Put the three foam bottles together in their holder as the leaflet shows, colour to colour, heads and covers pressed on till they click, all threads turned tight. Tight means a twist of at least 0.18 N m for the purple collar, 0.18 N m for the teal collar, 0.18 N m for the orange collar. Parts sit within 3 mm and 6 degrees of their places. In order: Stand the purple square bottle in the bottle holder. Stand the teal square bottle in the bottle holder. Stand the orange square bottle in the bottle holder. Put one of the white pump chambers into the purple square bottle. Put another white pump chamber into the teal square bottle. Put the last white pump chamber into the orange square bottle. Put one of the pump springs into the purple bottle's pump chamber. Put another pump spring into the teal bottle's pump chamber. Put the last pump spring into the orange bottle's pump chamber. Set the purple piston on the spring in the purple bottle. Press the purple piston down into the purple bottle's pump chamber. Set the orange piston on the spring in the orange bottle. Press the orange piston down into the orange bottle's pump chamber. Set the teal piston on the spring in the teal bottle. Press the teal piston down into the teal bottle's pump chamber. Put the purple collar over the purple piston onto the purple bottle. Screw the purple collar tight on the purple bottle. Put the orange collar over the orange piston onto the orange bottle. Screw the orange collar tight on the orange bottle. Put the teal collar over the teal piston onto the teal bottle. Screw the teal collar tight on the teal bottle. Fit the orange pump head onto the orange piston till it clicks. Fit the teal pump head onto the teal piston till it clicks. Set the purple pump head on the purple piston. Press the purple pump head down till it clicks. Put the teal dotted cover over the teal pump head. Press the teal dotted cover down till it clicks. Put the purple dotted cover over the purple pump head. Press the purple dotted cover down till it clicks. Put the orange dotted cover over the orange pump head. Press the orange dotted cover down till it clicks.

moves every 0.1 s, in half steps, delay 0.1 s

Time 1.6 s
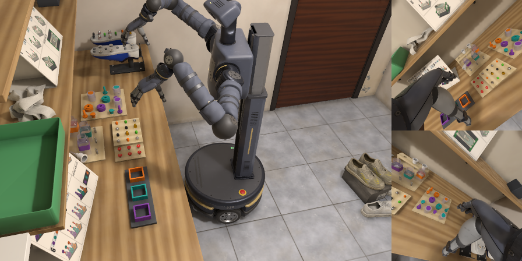C543 R426713641500600500400500491096t515488623i521606624m504606625r487607622l472604602e465690719 L455713525500600500600500509096t515512623i521394624m504394625r487393622l472396602e528711483

hold
R498506512
R494514526500498500500
R491514539500488500500
R489508545500476500500
R489510548500470500500
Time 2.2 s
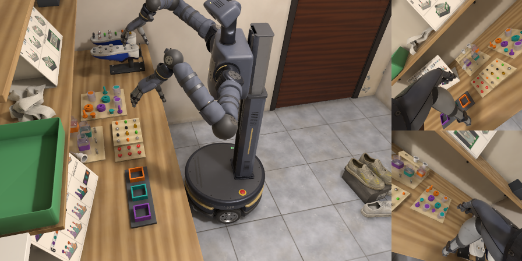C543 R424715647500600500401500485096t515488623i521606624m504606625r487607622l472604602e467693724 L454713525500600500600500509096t515512623i521394624m504394625r487393622l472396602e528711483

R488518549500466500500
R488530552500464500500
R488542552500464500500
R488550549500466500500
R488556549500470500500
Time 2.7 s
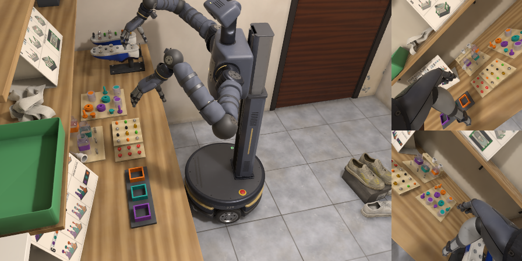C543 R421723661500600500411500454096t515488623i521606624m504606625r487607622l472604602e476704738 L454713525500600500600500509096t515512623i521394624m504394625r487393622l472396602e528711483

R490548544500480500500
R492534535500490500500
R495518522
R498508509
hold
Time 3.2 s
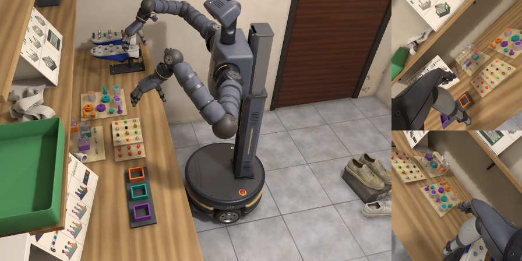C543 R419733671500600500418500442096t515488623i521606624m504606625r487607622l472604602e483712745 L454713525500600500600500509096t515512623i521394624m504394625r487393622l472396602e528711483

hold
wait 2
Re493516496
Re487534494
Re482540490
Re482538490
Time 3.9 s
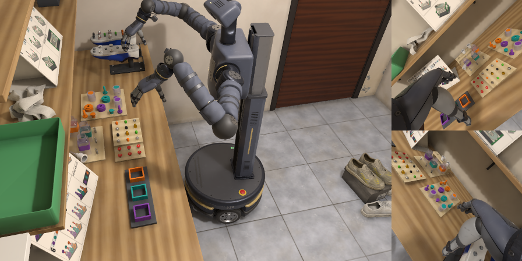C543 R419733671500600500418500443096t515488623i521606624m504606625r487607622l472604602e482716744 L455713525500600500600500509096t515512623i521394624m504394625r487393622l472396602e528711483

Re483540486 Le497502500
Re481544485
Re480542481 Le503498500
Re479544478
Re479544475
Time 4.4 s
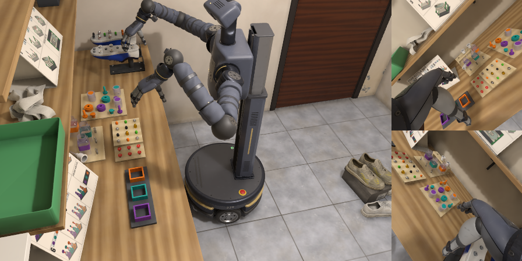C543 R419733671500600500418500443096t515488623i521606624m504606625r487607622l472604602e477727740 L454713525500600500600500509096t515512623i521394624m504394625r487393622l472396602e528711483

Re476548467
Re479540469
hold
hold
hold
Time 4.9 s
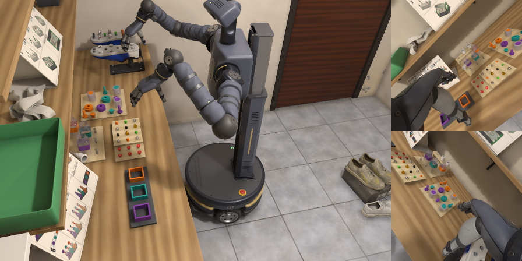C543 R419733670500600500418500443096t515488623i521606624m504606625r487607622l472604602e472737734 L454713525500600500600500509096t515512623i521394624m504394625r487393622l472396602e528711483

hold
hold
R500498500 L500498500
R500488500e498494496 L500488500e500490500
R500476500e498482496 L500476500e500476500
R500464500e498466499 L502464501e500464500
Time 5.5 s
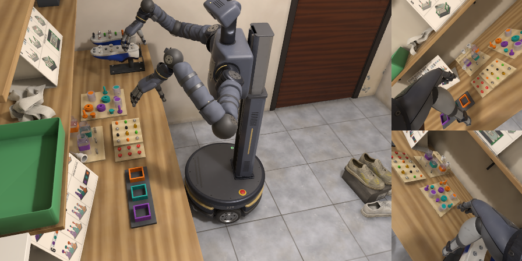C543 R419732671500600500418500443096t515488623i521606624m504606625r487607622l472604602e471737734 L454712525500600500600500509096t515512623i521394624m504394625r487393622l472396602e528710483

R500454500e497458497 L502454501e496460502
R500450500e497456497 L500450500e494458501
R500452500e498456499 L500454500e497456500
R500454500e500456500 L500456500e500456500
R502458501e502458501 L500458500e503456500
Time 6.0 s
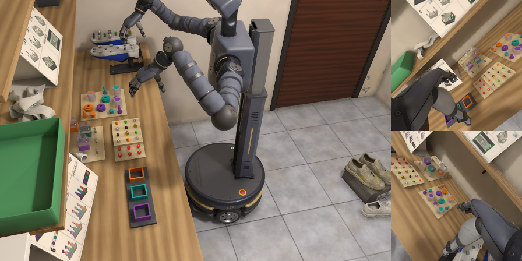C543 R419720671500600500418500443096t515488623i521606624m504606625r487607622l472604602e471725733 L454699525500600500600500509096t515512623i521394624m504394625r487393622l472396602e527699483

R502460501e502460501 L500460500e503458500
R500460500e500460500 L502458501e500460500
R500460500e500460500 L500460500e500460500
R500460500e502458501 L500460500e500460500
R500458500e502458501 L500458500e500458500
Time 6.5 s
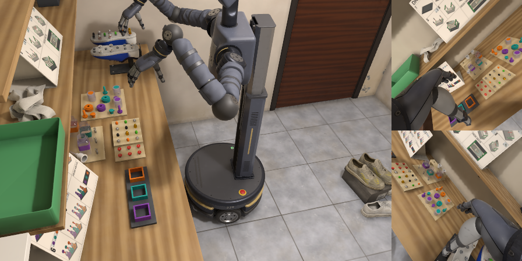C543 R419708671500600500418500443096t515488623i521606624m504606625r487607622l472604602e471714733 L454688525500600500600500509096t515512623i521394624m504394625r487393622l472396602e527687483

R500458500e502458501 L500460500e503458500
R500468500e505464504 L500468500e507462498
R500482500e505476504 L502480501e507474498
hold
hold
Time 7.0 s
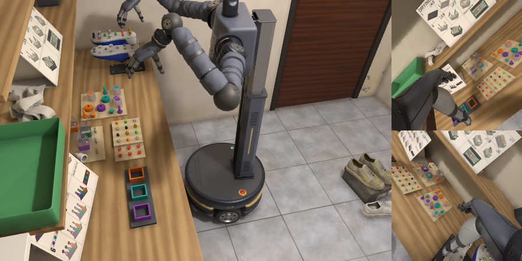C543 R419699671500600500418500443096t515488623i521606624m504606625r487607622l472604602e471704733 L454679525500600500600500509096t515512623i521394624m504394625r487393622l472396602e528677483

hold
L498498499
hold
B500500502
B498500509
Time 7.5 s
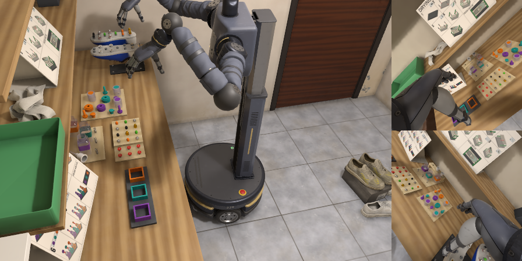C543 R418699671500600500418500443096t515488623i521606624m504606625r487607622l472604602e471704733 L454679525500600500600500509096t515512623i521394624m504394625r487393622l472396602e528677483

B494500520
R503498497 L504500498 B491500533
L508498496 B488500544
B485499553
R503498497 B483499561
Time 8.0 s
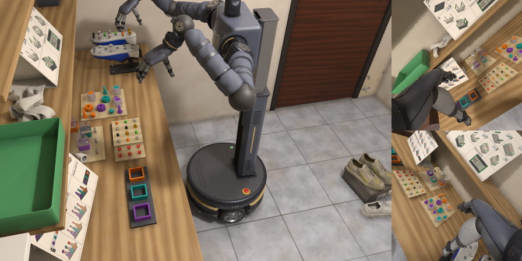C543 R418699659500600500424500435096t515488623i521606624m504606625r487607622l472604602e465704726 L467679517500600500598500518096t515512623i521394624m504394625r487393622l472396602e545677482

L503498500 B482499567
B480499571
B479499575
B479498577
B479498577
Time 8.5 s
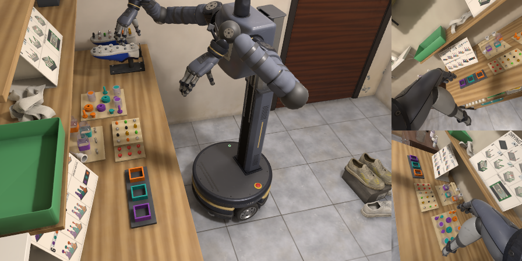C543 R424699625500600500443500418096t515488623i521606624m504606625r487607622l472604602e451704702 L508679501500600500591500543096t515512623i521394624m504394625r487393622l472396602e591677488

R500500500 B480498573
B481499567
B483499561
B485499554
B487499546
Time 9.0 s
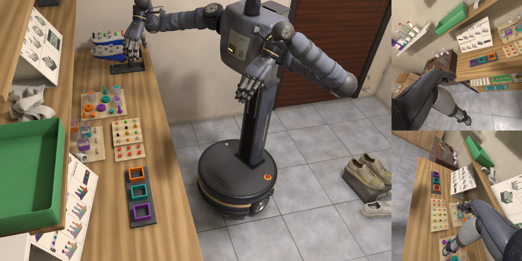C543 R437699595500600500465500406096t515488623i521606624m504606625r487607622l472604602e444704675 L549679496500600500577500564096t515512623i521394624m504394625r487393622l472396602e637677506

R499500502 B490499535
L497500500 B494499523
L494500501 B497500511
R493502502 B502500507
B510500514
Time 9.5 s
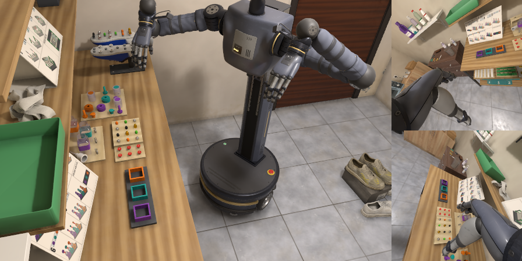C543 R448699581500600500479500402096t515488623i521606624m504606625r487607622l472604602e443704662 L573679498500600500567500574096t515512623i521394624m504394625r487393622l472396602e655677517

B519500528
R500502490 B528501542
L500504490 B536501554
L502504491 B542502562
B546503569
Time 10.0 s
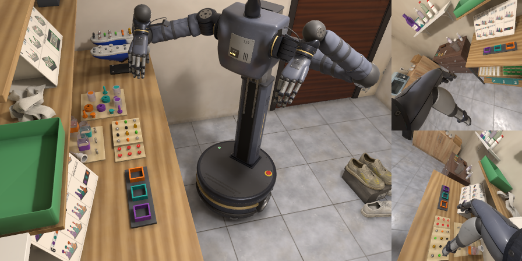C543 R447699557500600500490500400096t515488623i521606624m504606625r487607622l472604602e433704638 L581678489500600500558500581096t515512623i521394624m504394625r487393622l472396602e660677518

R501500498 L502500501 B549503574
B551503574
B550503573
B548503571
B543503564
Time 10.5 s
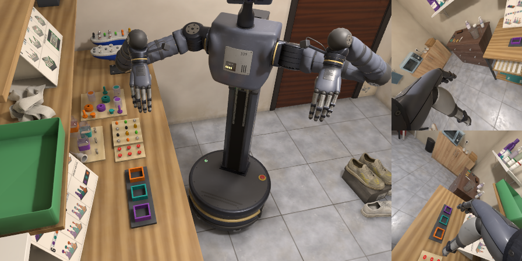C543 R457699502500600500517500401096t515488623i521606624m504606625r487607622l472604602e423704577 L604679473500600500534500594096t515512623i521394624m504394625r487393622l472396602e673677522

B537503555
B530502544
R499496507 B522501530
R496498507 L497498503 B513501516
R494498508 L495496503
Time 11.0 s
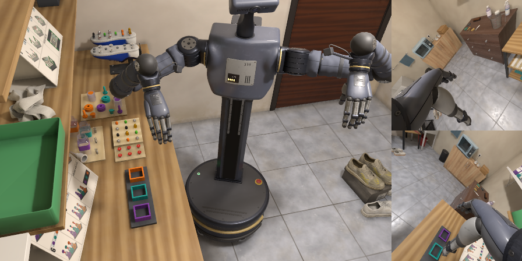C543 R474699466500600501536501407096t515488623i521606624m504606625r487607622l472604602e425704533 L624679466500600500516500599096t515512623i521394624m504394625r487393622l472396602e682677528

hold
hold
hold
hold
hold
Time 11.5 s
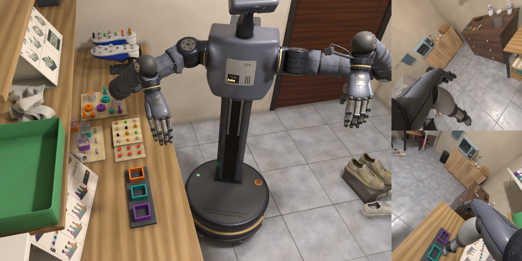C543 R474699466500600500537500407096t515488623i521606624m504606625r487607622l472604602e425704531 L624678466500600500515500599096t515512623i521394624m504394625r487393622l472396602e682677528

hold
hold
L499500502
hold
L501500498 B500500500
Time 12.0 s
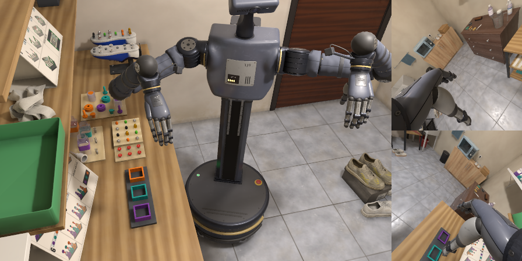C543 R474699465500600500537500407096t515488623i521606624m504606625r487607622l472604602e425704531 L624678466500600500515500599096t515512623i521394624m504394625r487393622l472396602e682677528

Ri501500500r500495501
Rm501500500r500472499l501485506
Ri502500500m502500500r501440477l505454502
Rr502441452l507437478
Rr505466447l506453454
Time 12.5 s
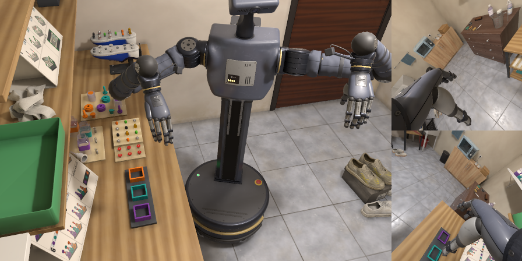C543 R474699465500600500537500407096t515488623i522605624m505606625r485574619l473585609e425704531 L624679466500600500515500599096t515512623i521394624m504394625r487393622l472396602e682677528

Rr503492468l504481457
Rr500500492l500500479
Rr500500498l501500496
R496496502t500506501i501490501m500493500r499500498l501500497
R489486507500504500500t500512501i501485501m500488500
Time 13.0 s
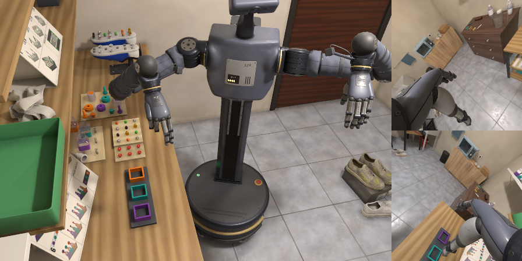C543 R474699465500600500537500407096t515488623i523606624m506606625r490540569l478539562e425704531 L624679466500600500515500599096t515512623i521394624m504394625r487393622l472396602e682677528

R477484515500508500500t500512501i500486500m500488500l500501498
R456500528500514500500t500513500i500489500m500488500
R437520539500520500500t500512500i500495500m500488500
R426534545500524500500t500506500i500494500m500489500
R422544547498524499500t500506500i500495500m500495500
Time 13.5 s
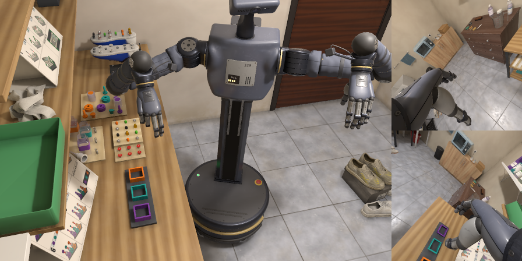C543 R465699471500600500527500404067t515505624i524586625m506589625r490540567l479539560e420703540 L625679466500600500515500599096t515512623i521394624m504394625r487393622l472396602e682677528

R422548547498524499500i500498500
R427544544500524500500t501521498i499491499m500492498r500501498l500500498
R441538537500520500500t500501500i500499500m500499500r500501500l500500499
R450532532499516502500t500498500m501500500
R452532530502516501500r500500501l500500501e508354603
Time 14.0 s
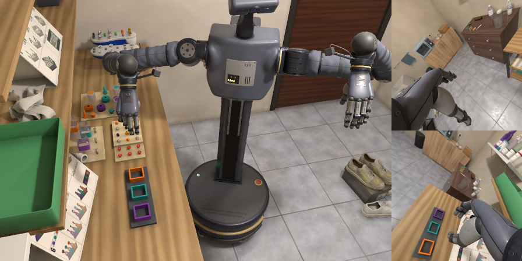C543 R445711483501600499505499400043t516521624i523578625m506579624r490540565l478539559e412694574 L624678466500600500515500599096t515512623i521394624m504394625r487393622l472396602e682677528

R439538536500520500500e527368587
R426544543498524499500
R419546547499526502500
R419546547499526502500
R422546547498524499500
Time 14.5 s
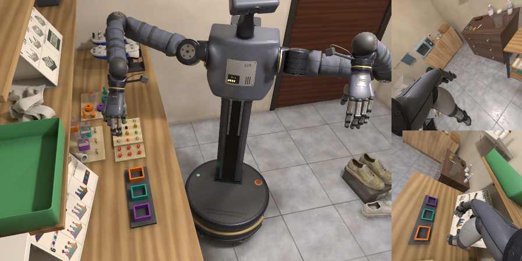C543 R428722493500600499485499401054t515512624i524581625m507582625r490540566l478539560e418663597 L625679466500600500515500599096t515512623i521394624m504394625r487393622l472396602e682677528

R423544546500524500500
R423544546499526502500
R423546546499526502500
R423544546500524500500
R423544546502524501500
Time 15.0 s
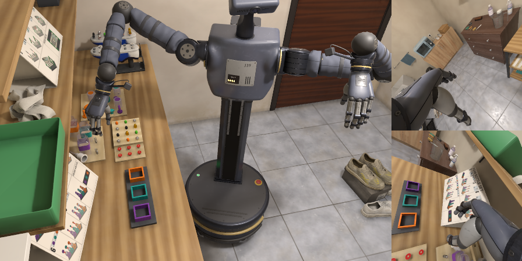C543 R406734507499600498462498408054t515512624i524581625m507582625r490540566l478539560e423656604 L624679466500600500515500599096t515512623i521394624m504394625r487393622l472396602e682677528

R422544547500526503500e503492497
R422544547499526502500
R423546546500524500500
R427548544500522500500
R434552539500522503500
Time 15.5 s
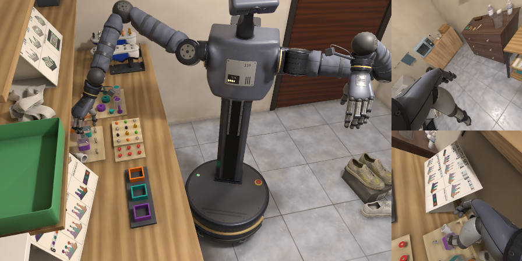C543 R385747519499600498441498419054t515512624i524581625m507582625r490540566l478539560e423656603 L624679466500600500515500599096t515512623i521394624m504394625r487393622l472396602e682677528

R446554531500518503500
R466546519500510500500
R485532509500504500500
R497516503
hold
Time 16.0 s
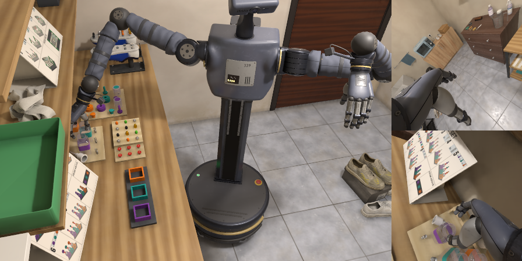C543 R373760527498600498431497427054t515512624i524581625m507582625r490540566l478539560e420663601 L624678466500600500515500599096t515512623i521394624m504394625r487393622l472396602e682677528

hold
hold
R498508509
R497516516
R500526513
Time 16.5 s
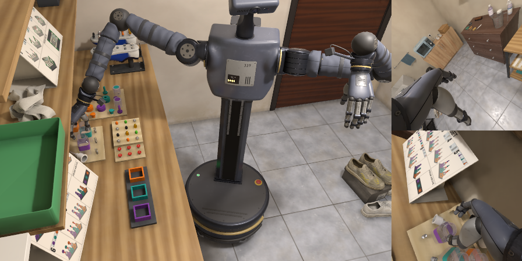C543 R373761528498600498431497427054t515512624i524581625m507582625r490540566l478539560e420663602 L624679466500600500515500599096t515512623i521394624m504394625r487393622l472396602e682677528

R501532506
R500530500
R498524499
R501514498
hold
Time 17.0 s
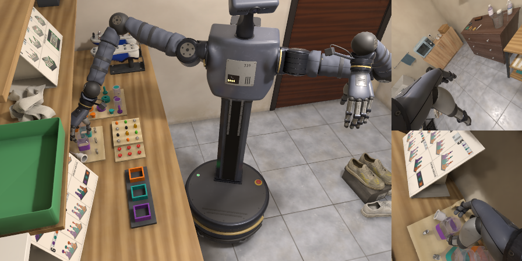C543 R373768529498600498431497428054t515512624i524581625m507582625r490540566l478539560e418668602 L624679466500600500515500599096t515512623i521394624m504394625r487393622l472396602e682677528

hold
hold
Rt500505500i500496500m500496500
Rt500506500i500495500m500495500
Rt500506500i500495500
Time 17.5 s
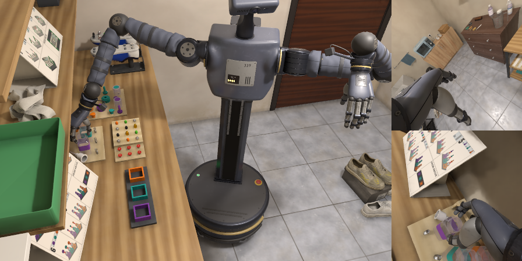C543 R373769529498600498431497427050t515515624i524579625m507580625r490540566l478539560e418669602 L624679466500600500515500599096t515512623i521394624m504394625r487393622l472396602e682677528

Rt500504500i500495500m500495500
Rt500504500i500495500m500495500
Ri500495500
Rt500504500i500495500m500495500
Rt500504500i500495500m500495500
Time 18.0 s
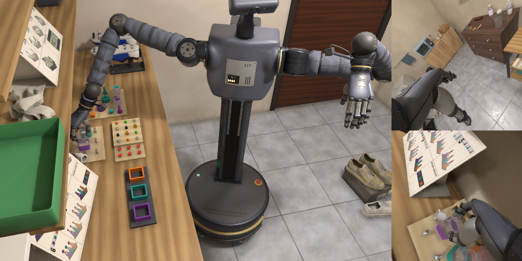C543 R373769529498600498431497428037t515520624i524572625m507573625r490540566l478539560e418669602 L624679466500600500515500599096t515512623i521394624m504394625r487393622l472396602e682677528

Rt500499500i500495500m500501500
Rt500508498i499497499m499497499r500500499l501500499
Rt501517496i499494498m499493498r500500497l501500497
Rt501518496
R500498500t501515497i499493498m500493498r500500497l501500497
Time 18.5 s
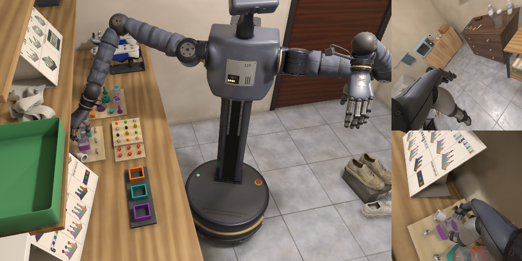C543 R373769529498600498431497428033t515522624i524570625m506571625r490540565l479539558e418669602 L624679466500600500515500599096t515512623i521394624m504394625r487393622l472396602e682677528

R500484500t501515497i499492499m500492498r500500497l501501498
R500468500l501501498
R507454495r500500497l500500498
R517444486
R534440466500502500500t501516497i499492498r500501497l500500498
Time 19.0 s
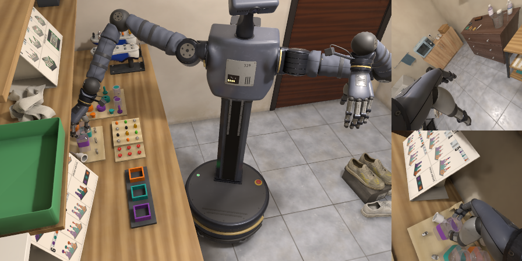C543 R374761528498600498431497428032t515523624i524569626m506571625r490540561l479540554e420664602 L624678466500600500515500599096t515512623i521394624m504394625r487393622l472396602e682677528

R551444444
R563456433t501517496m500492497r500501497l500501498
R567466428t501519495i499491497m500491497
R570476425500502500500t501522494i499489497m500490496r500501498
R570482425l500501499
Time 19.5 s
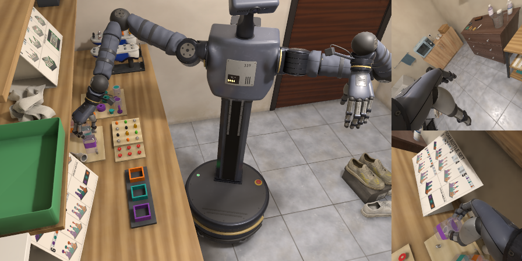C543 R387749514498600498431497428032t515523624i524569625m506570625r490541557l478541552e420663602 L624679466500600500515500599096t515512623i521394624m504394625r487393622l472396602e682677528

R572488425t502522494r499501499
R572490425m500490497r499501499
R571492424
R571496424500502500500
R572498425
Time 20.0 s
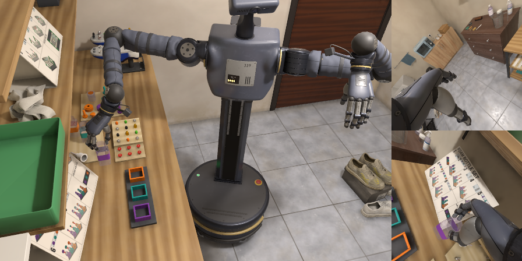C543 R409745491498600498430497429031t515523624i524569625m506570625r490542556l478542551e413678590 L624678466500600500515500599096t515512623i521394624m504394625r487393622l472396602e682677528

R572498425
R571500424e504576407
R571502424500502500500
R572504425
R571508426
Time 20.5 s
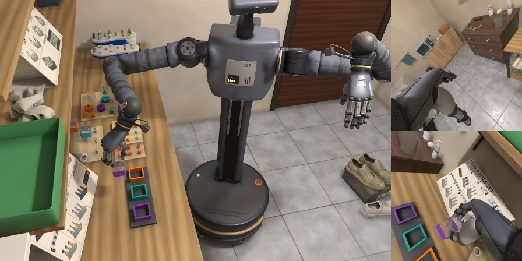C543 R428745470498600498428497430031t515523624i524569625m506570625r490542556l478542551e413700565 L624678466500600500515500599096t515512623i521394624m504394625r487393622l472396602e682677528

R571512426
R570518428
R562532434500502500500
R552546447
R532546467
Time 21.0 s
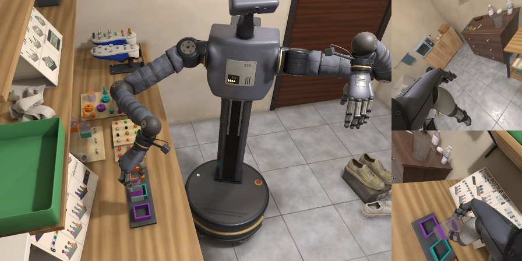C543 R447751450498600499428498431031t515523624i524569625m506570625r490542556l478542551e424713540 L624679466500600500515500599096t515512623i521394624m504394625r487393622l472396602e682677528

R513538487
R503522497
hold
hold
hold
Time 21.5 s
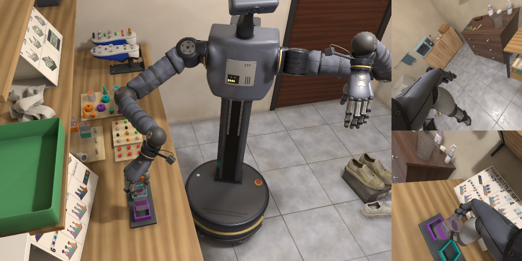C543 R449758447498600498428497431031t515523624i524569625m506570625r490542556l478542551e428718535 L624678466500600500515500599096t515512623i521394624m504394625r487393622l472396602e682677528

R500504490
R501510480e510498485
R500514482500502500500
R500518490
R500522497
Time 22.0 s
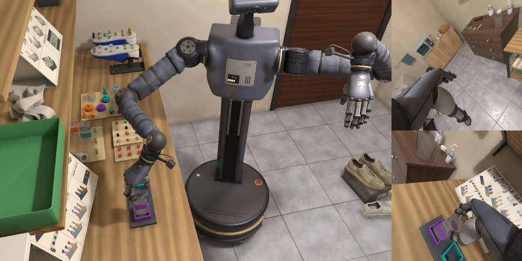C543 R450761444498600499427498431031t515523624i524569625m506570625r490542556l478542551e429718533 L624679466500600500515500599096t515512623i521394624m504394625r487393622l472396602e682676528

R500526500
R500528503
R502524501
R500514500
hold
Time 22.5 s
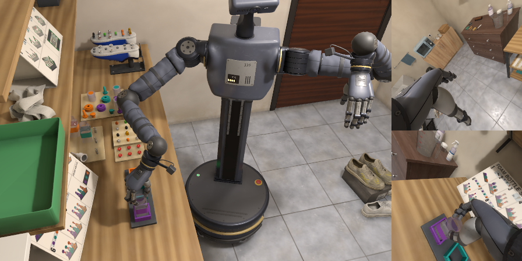C543 R450767444498600499427497431031t515523624i524569625m506570625r490542556l478542551e431721534 L624679466500600500515500599096t515512623i521394624m504394625r487393622l472396602e682677528

hold
hold
Rt502511498i499494499m500495499
Rt501500500i500499500m500499500
Rt500498500i500501500m500501500
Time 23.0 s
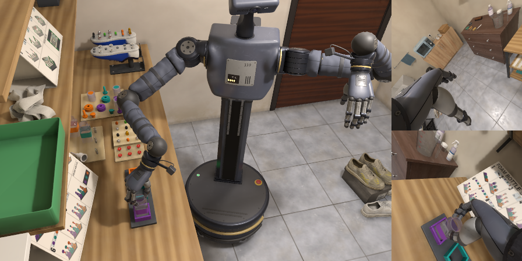C543 R450768444498600498427497431032t515523624i524569625m506571625r490542556l478542551e431721534 L624679466500600500515500599096t515512623i521394624m504394625r487393622l472396602e682677528

Rt499498500i500503500m500503500
Rt499497500i500504500m500504500
Rt500493500i500509500m500508500r500499502l500499501
Rt500492500i500509500m500508500r501497503l501497503
Rr500498506l501498505
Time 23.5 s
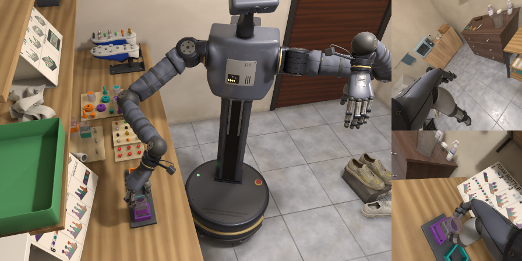C543 R450768444498600498427497431046t515516625i524576626m506578625r490542557l478541551e431721534 L624679466500600500515500599096t515512623i521394624m504394625r487393622l472396602e682677528

Rr500499504
Rr500500503l500500502
R500490500r500500502l500500502
R500472500r500500502
R492460509500502500500r500500502
